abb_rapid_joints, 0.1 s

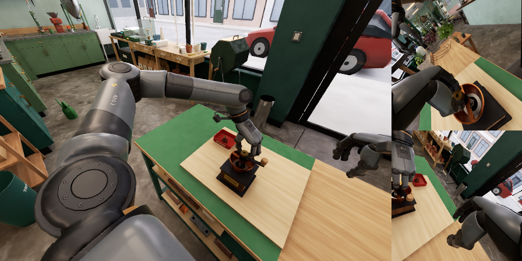R joints 78 71 -62 102 -97 63 -154, 569 -99 1136, 0 -1 -100, 90 44 -1, 42, tips 17 18 124, 26 75 125, 6 76 125, -13 40 67. L joints 81 75 -82 106 130 -57 -62, 528 159 1021, 0 -1 -100, 9 100 -1, 21, tips 17 -27 123, 25 -65 124, 6 -64 124, -14 -43 57. Torso joints 706. Camera 115 56 1469, 57 49 -66, 66 -75 0
T_ROB_R: MoveAbsJ [77.8,71.0,-61.6,102.3,-96.9,63.2,-154.5], vmax, fine, tool0;
T_ROB_R: g_MoveTo 41.5;
T_ROB_R: Set_thumb [16.8,17.5,123.8];
T_ROB_R: Set_index [26.1,75.4,125.1];
T_ROB_R: Set_middle [5.6,75.6,124.8];
T_ROB_R: Set_ring [-13.1,40.1,66.7];
T_ROB_L: MoveAbsJ [80.6,75.1,-81.7,105.7,130.0,-56.8,-61.8], vmax, fine, tool0;
T_ROB_L: g_MoveTo 20.9;
T_ROB_L: Set_thumb [17.1,-27.3,123.3];
T_ROB_L: Set_index [25.2,-65.4,124.1];
T_ROB_L: Set_middle [5.6,-64.0,124.1];
T_ROB_L: Set_ring [-13.6,-43.0,56.6];
Set_torso [706.0];

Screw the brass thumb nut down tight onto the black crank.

T_ROB_R: MoveAbsJ [77.8,71.0,-61.6,102.3,-96.8,63.2,-154.5], vmax, fine, tool0;
T_ROB_R: g_MoveTo 41.9;
T_ROB_R: Set_thumb [16.9,17.6,123.8];
T_ROB_R: Set_index [26.2,75.4,125.2];
T_ROB_R: Set_middle [5.6,75.8,124.8];
T_ROB_R: Set_ring [-13.1,40.1,66.8];
T_ROB_L: MoveAbsJ [80.9,76.2,-82.4,107.6,128.4,-54.2,-58.2], vmax, fine, tool0;
T_ROB_L: g_MoveTo 21.2;
T_ROB_L: Set_thumb [17.1,-25.7,123.3];
T_ROB_L: Set_index [25.2,-66.4,124.1];
T_ROB_L: Set_middle [5.6,-65.0,124.0];
T_ROB_L: Set_ring [-13.5,-43.1,56.6];
